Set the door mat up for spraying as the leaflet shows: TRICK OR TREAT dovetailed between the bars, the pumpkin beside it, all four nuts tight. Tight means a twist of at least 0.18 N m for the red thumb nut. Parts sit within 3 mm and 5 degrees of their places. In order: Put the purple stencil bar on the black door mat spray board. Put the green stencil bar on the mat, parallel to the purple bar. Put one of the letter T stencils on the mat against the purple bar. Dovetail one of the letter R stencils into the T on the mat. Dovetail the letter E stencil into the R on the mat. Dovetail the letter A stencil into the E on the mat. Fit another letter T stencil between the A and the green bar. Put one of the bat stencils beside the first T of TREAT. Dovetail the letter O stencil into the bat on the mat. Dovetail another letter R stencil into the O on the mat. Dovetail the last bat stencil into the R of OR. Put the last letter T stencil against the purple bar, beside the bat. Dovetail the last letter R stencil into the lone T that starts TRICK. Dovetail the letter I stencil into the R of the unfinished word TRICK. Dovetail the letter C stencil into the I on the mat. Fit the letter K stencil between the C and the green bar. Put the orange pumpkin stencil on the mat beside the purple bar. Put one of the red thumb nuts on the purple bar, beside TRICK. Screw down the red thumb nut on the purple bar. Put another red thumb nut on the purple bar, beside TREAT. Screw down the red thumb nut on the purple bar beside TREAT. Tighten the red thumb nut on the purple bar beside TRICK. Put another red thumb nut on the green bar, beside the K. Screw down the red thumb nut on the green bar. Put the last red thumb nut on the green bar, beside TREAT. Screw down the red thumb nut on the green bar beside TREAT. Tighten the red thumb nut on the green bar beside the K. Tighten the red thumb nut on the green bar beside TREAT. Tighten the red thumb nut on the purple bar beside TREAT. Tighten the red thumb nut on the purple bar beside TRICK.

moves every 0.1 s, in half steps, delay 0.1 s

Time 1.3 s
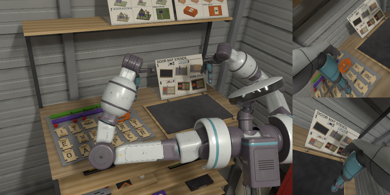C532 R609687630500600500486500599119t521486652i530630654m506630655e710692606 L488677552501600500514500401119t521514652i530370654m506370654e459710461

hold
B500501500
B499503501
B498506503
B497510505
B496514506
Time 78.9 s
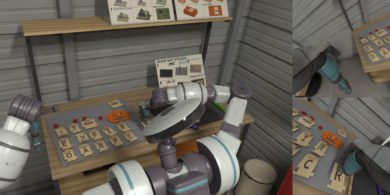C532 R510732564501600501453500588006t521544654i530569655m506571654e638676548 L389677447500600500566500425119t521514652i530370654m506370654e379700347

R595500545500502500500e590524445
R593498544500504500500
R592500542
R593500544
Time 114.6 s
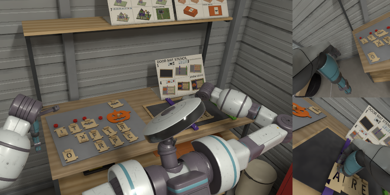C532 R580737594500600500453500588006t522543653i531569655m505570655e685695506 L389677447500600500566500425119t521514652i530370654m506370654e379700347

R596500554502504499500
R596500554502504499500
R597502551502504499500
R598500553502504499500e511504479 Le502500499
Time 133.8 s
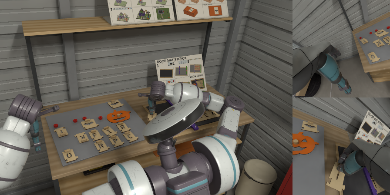C532 R525731586501600500501500600006t521546653i529572655m506573654e640699549 L389677447500600500566500425119t521514652i530370654m506370654e379700347

R601500534500488500500e604492436
R600498533500490500500
R602500533498490501500
R601500535498488501500
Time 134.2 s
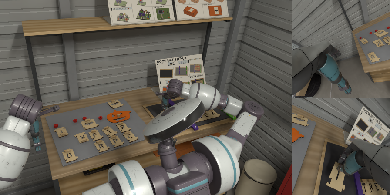C532 R544731593501600500493500600006t521546653i529572655m506573654e656698539 L389677447500600500566500425119t521514652i530370654m506370654e379700347

R601500535501488502500
R602500533501490502500
R602500533500490500500
R600500533500490500500
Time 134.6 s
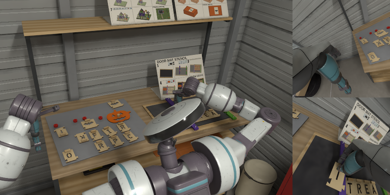C532 R566731600500600500484500599006t521546653i529572655m506573654e672698523 L389677447500600500566500425119t521514652i530370654m506370654e379700347

R600500533500490500500
R602500533500490500500
R602500533501488502500
R601500535501488502500
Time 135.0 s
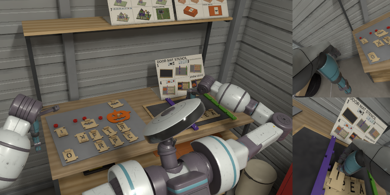C532 R589731607501600499476501597006t521546653i529572655m506573654e683696510 L389677447500600500566500425119t521514652i530370654m506370654e379700347

R601500535500490500500
R601500534500490500500
R601502535502490499500
R602500533502490499500e514498477
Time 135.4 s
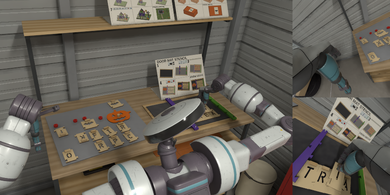C532 R611731614500600500468500595006t521546653i529572655m506573654e688694501 L389677447500600500566500425119t521514652i530370654m506370654e379700347

R599502531500490500500e511502484
R585516528501490502500e509502488
R568530524501492502500
R541538513
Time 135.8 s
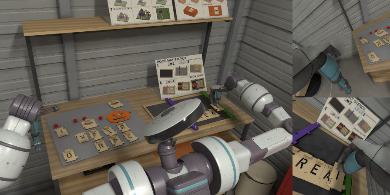C532 R631732621500600500461500592006t521546653i529572655m506573654e691694496 L389677447500600500566500425119t521514652i530370654m506370654e379700347

R515536505
R501520502501500497500
hold
hold
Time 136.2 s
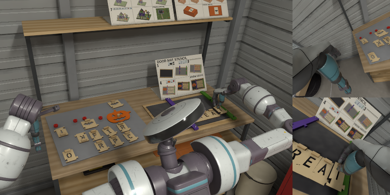C532 R637739623500600500459500591006t521546653i529572655m506573654e691694495 L389677447500600500566500425119t521514652i530370654m506370654e379700347

hold
R502502499
R503504498498502501500
R501506497
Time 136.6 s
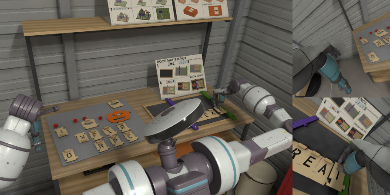C532 R637739623500600500459500591006t521546653i529572655m506573654e691694495 L389677447500600500566500425119t521514652i530370654m506370654e379700347

R499508498m500492496
R500510500
R500512500
R500512500
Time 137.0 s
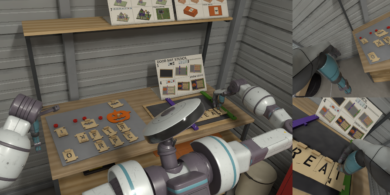C532 R637741622500600500460500592006t521546653i529572655m506573654e691694495 L389677447500600500566500425119t521514652i530370654m506370654e379700347

R500498500
hold
hold
R500500500
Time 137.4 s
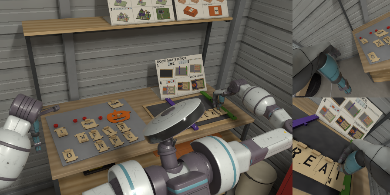C532 R637741622500600500460500592006t521546653i529572655m506573654e691694495 L389677447500600500566500425119t521514652i530370654m506370654e379700347

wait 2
R500498500
R500494500
R500490500
R500492500
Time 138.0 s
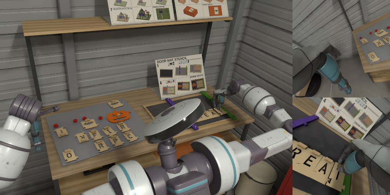C532 R637740622500600500460500592006t521546653i529572655m506573654e691694495 L389677447500600500566500425119t521514652i530370654m506370654e379700347

R500496500
R500498500498500501500
hold
hold
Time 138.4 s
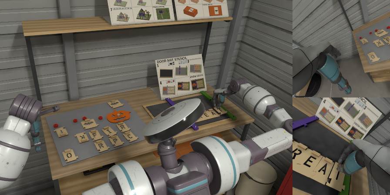C532 R637739622499600499460501592006t521546653i529572655m506573654e691694495 L389677447500600500566500425119t521514652i530370654m506370654e379700347

hold
R501500502499500503500
R502502503498500504500
R502506503i500483493m500492497
R501510502
